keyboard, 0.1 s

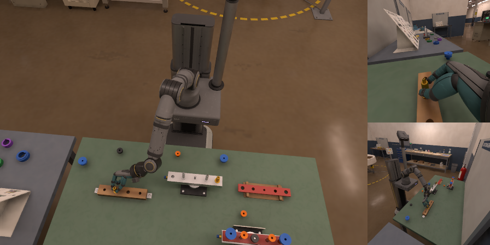R -288 1058 336, -41 64 -65, -84 0 54, 3, tips 13 27 105, 14 49 106, 5 37 59. Base. Camera 1109, 1 84 55, 100 -1 0

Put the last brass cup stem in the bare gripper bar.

> x3 thumb -1 -1 1 middle 0 0 -1
